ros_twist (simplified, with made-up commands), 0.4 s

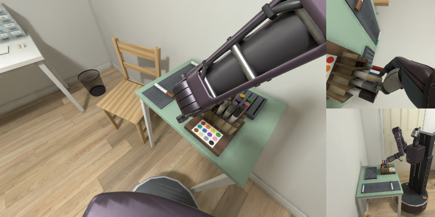R 409 -96 145, 21 -78 -59, 97 24 3, 4, tips 12 28 104, 13 51 105, 6 37 53, -9 35 48, -18 34 43. Base. Camera 122 20 410, 59 17 -79, 28 -96 0

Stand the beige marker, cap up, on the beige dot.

twist: {linear: {x: 0.001, y: 0.001, z: -0.017}, angular: {x: 0.00, y: 0.00, z: 0.00}}
gripper: {position: 0.000}
thumb: {thumb_x: -0.002, thumb_y: -0.031, thumb_z: 0.011}
index: {index_x: -0.004, index_y: 0.030, index_z: 0.011}
middle: {middle_x: 0.000, middle_y: 0.000, middle_z: 0.000}
ring: {ring_x: 0.000, ring_y: 0.000, ring_z: 0.000}
little: {little_x: -0.001, little_y: 0.003, little_z: -0.002}
cmd_vel: {linear: {x: 0.000, y: 0.000}, angular: {z: 0.000}}
